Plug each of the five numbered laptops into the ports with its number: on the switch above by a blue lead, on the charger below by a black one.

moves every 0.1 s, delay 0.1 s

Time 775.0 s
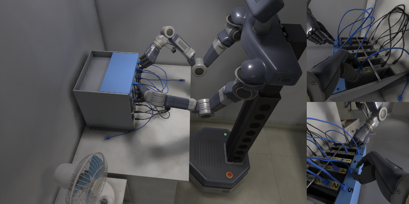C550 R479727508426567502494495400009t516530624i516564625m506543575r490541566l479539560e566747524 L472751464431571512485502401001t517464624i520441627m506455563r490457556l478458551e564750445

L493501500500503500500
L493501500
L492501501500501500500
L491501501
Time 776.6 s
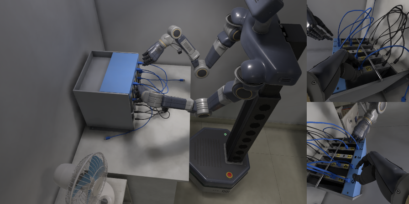C550 R484726514431569520468495405011t515528624i515565625m506543575r490541566l479539560e570750522 L470751465431571515481501402003t519465624i519440627m506455563r490457556l478458551e561749445

R517499511499518498500 L518485499t500504500i500497500
R517499511499518498500 L524484497t498504500i497496499m500501505r500502503l501502502
R517500511499518498500e509503493 L516490496t497502500i497498499m500502507r500501503l500501503e503501502
R517502511499518498500 L503496495t497501500i497500499m500502507r500502506l501502506
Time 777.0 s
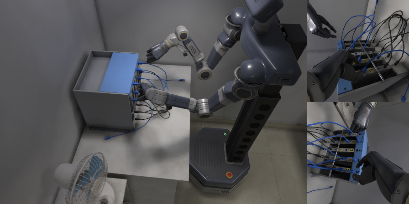C550 R493725520443572539440495420011t515528624i515565625m506543575r490541566l479539560e576752520 L478745464431571515481501402009t518469624i518436626m506455566r490458557l479459552e564750445

R517503511499518498500 L497498495501501500500i498501499m500500506r500501503l500501503
R517504511498518498500 L497499496m500500504l501502503
R517504512498519498500 L498499497t499500500i499500500r500500502l500501503
R518505512499519498500 L499499497i499500500m500500502
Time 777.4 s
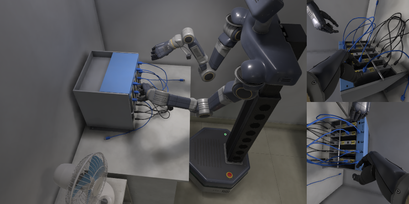C550 R501727526458575550420495440011t515528624i515565625m506543575r490541566l479539560e580754519 L476744462431571516480502402009t516470624i516436625m507457573r490459561l479461557e562749445

R519505512499518499500 L500499496500500501500
R519506513498518499500 L500498496r500500502l500500501
R518506513498518499500 L500498497
R518507513498518499500 L500499498r500500502
